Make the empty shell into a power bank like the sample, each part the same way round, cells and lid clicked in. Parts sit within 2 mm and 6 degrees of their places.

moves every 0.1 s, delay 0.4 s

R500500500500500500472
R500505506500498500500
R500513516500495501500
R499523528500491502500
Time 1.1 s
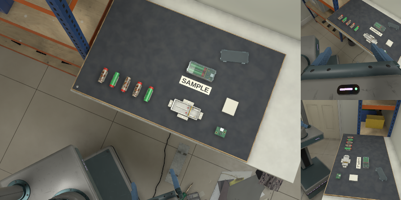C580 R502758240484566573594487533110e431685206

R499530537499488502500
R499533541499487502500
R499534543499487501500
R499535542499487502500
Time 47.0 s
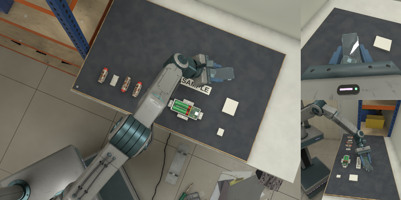C580 R568821337579562505507500400046e485735268

R468506469500514501500
R473506474500512501500
R479505480499509500500
R484505485499507500500
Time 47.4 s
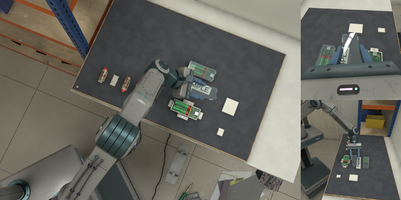C580 R549821317577561482478500403046e478726267

R490504491500505500500
R494503494
R498501497500501500500
hold
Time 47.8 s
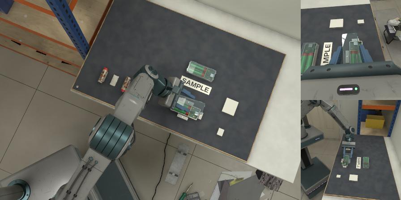C580 R539823307573562471463500407046e474723267

hold
hold
R501504501
R502509501
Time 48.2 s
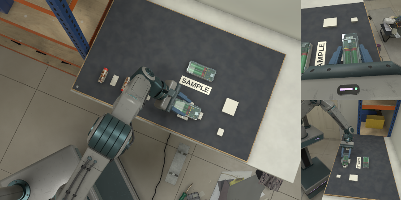C580 R535825303571562467458500409046e474723267

R502511501
R502509501
R501508500
R500508500
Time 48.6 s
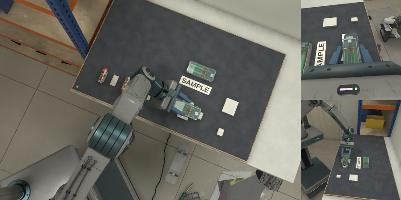C580 R535826304571562466458500409046e474723268

R500508500
R500508500
R500510500
R500512500
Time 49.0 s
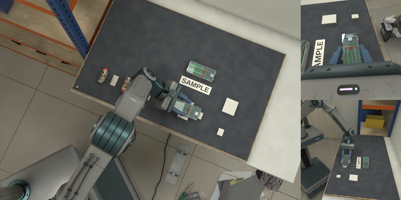C580 R536830304571562466458500409046e475726269

R500512500
hold
hold
R500507500
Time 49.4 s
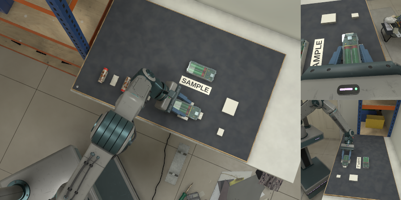C580 R536831304572561467458500409046e475727270

R500502500
R500500500
R500500500500500502518
hold
hold
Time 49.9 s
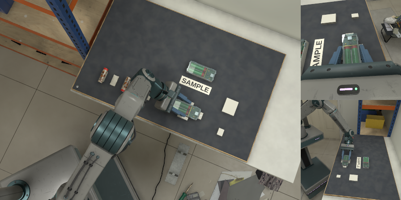C580 R536831304572560466458500409046e475728271

hold
R500498500
R499493500
R497485501500500500516
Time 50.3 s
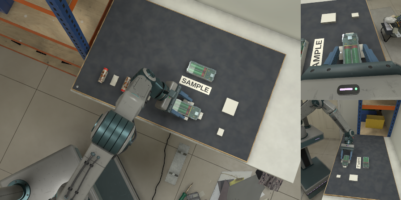C580 R536831304571561466458500409064e475727270

R492475504
R486467507
R479462510
R476463511
R478471510
